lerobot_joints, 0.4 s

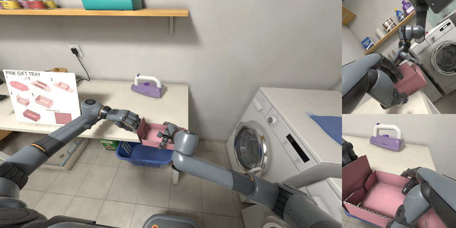R joints 30 31 -63 120 3 -69 98, 481 90 31, 7 53 -85, 100 -7 3, 96, tips 17 -20 119, 31 121 116, 6 82 124, -16 84 121. L joints 18 63 -28 78 -39 81 79, 486 242 69, -2 -57 -82, 3 82 -57, 31, tips 17 -23 123, 26 -71 125, 6 -71 125, -15 -71 121. Torso joints 578. Base. Camera 131 9 537, 71 8 -70, 11 -99 0
{"right_j1.pos": 30.1, "right_j2.pos": 30.5, "right_j3.pos": -63.5, "right_j4.pos": 120.0, "right_j5.pos": 2.9, "right_j6.pos": -68.9, "right_j7.pos": 97.9, "right_grip.pos": 100, "right_thumb_x.pos": 17.1, "right_thumb_y.pos": -20.2, "right_thumb_z.pos": 118.9, "right_index_x.pos": 30.7, "right_index_y.pos": 120.9, "right_index_z.pos": 115.6, "right_middle_x.pos": 5.6, "right_middle_y.pos": 82.1, "right_middle_z.pos": 124.2, "right_ring_x.pos": -15.9, "right_ring_y.pos": 84.4, "right_ring_z.pos": 121.1, "left_j1.pos": 18.4, "left_j2.pos": 63.3, "left_j3.pos": -28.4, "left_j4.pos": 78.3, "left_j5.pos": -39.4, "left_j6.pos": 81.3, "left_j7.pos": 78.9, "left_grip.pos": 33, "left_thumb_x.pos": 16.7, "left_thumb_y.pos": -22.8, "left_thumb_z.pos": 123.4, "left_index_x.pos": 25.7, "left_index_y.pos": -70.5, "left_index_z.pos": 124.5, "left_middle_x.pos": 5.6, "left_middle_y.pos": -70.7, "left_middle_z.pos": 124.6, "left_ring_x.pos": -14.7, "left_ring_y.pos": -70.6, "left_ring_z.pos": 121.1, "t1.pos": 578.3, "forward.pos": 0.0, "left.pos": 0.0, "turn_left.pos": 0.0}

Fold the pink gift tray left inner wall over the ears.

{"right_j1.pos": 29.8, "right_j2.pos": 30.4, "right_j3.pos": -63.5, "right_j4.pos": 119.6, "right_j5.pos": 3.5, "right_j6.pos": -68.5, "right_j7.pos": 98.1, "right_grip.pos": 100, "right_thumb_x.pos": 16.7, "right_thumb_y.pos": -19.3, "right_thumb_z.pos": 119.0, "right_index_x.pos": 30.7, "right_index_y.pos": 117.9, "right_index_z.pos": 117.1, "right_middle_x.pos": 5.6, "right_middle_y.pos": 83.6, "right_middle_z.pos": 124.2, "right_ring_x.pos": -15.9, "right_ring_y.pos": 80.5, "right_ring_z.pos": 121.3, "left_j1.pos": 21.6, "left_j2.pos": 65.6, "left_j3.pos": -31.7, "left_j4.pos": 86.9, "left_j5.pos": -46.9, "left_j6.pos": 73.0, "left_j7.pos": 87.1, "left_grip.pos": 33, "left_thumb_x.pos": 16.8, "left_thumb_y.pos": -22.7, "left_thumb_z.pos": 123.4, "left_index_x.pos": 25.6, "left_index_y.pos": -70.7, "left_index_z.pos": 124.5, "left_middle_x.pos": 5.6, "left_middle_y.pos": -70.8, "left_middle_z.pos": 125.1, "left_ring_x.pos": -15.0, "left_ring_y.pos": -70.5, "left_ring_z.pos": 121.1, "t1.pos": 577.9, "forward.pos": 0.0, "left.pos": 0.0, "turn_left.pos": 0.0}
